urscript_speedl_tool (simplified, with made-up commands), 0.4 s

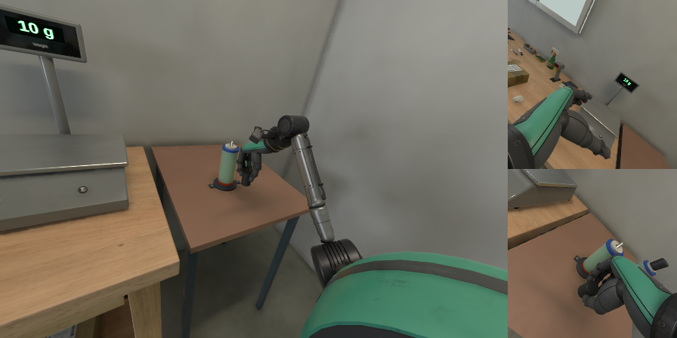R 37 290 525, 0 100 1, -67 -1 74, 25, tips 15 25 124, 22 64 126, 4 65 125, -12 58 122, -28 60 109. L -327 27 87, 14 36 92, 99 5 -17, 96, tips 15 12 123, 21 -106 124, 4 -106 125, -13 -107 122, -28 -104 102. Head -48 17. Camera 401, 9 45 89, 98 -20 0

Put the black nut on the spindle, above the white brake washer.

right: speedl(in_tool([-0.008, 0.075, -0.202, 0.00, 0.01, -0.44]), a=5)
right: rq_move(230)
right: set_thumb([0.001, 0.008, -0.002])
right: set_index([0.001, -0.006, -0.002])
right: set_middle([0.000, -0.002, -0.001])
right: set_ring([0.000, 0.000, 0.000])
right: set_little([0.000, 0.000, 0.000])
left: speedl(in_tool([0.000, 0.000, 0.000, 0.00, 0.00, 0.00]), a=5)
left: rq_move(0)
left: set_thumb([0.000, 0.000, 0.000])
left: set_index([0.000, 0.000, 0.000])
left: set_middle([0.000, 0.000, 0.000])
left: set_ring([0.000, 0.000, 0.000])
left: set_little([0.000, 0.000, 0.000])
set_head([0.00, 0.00])
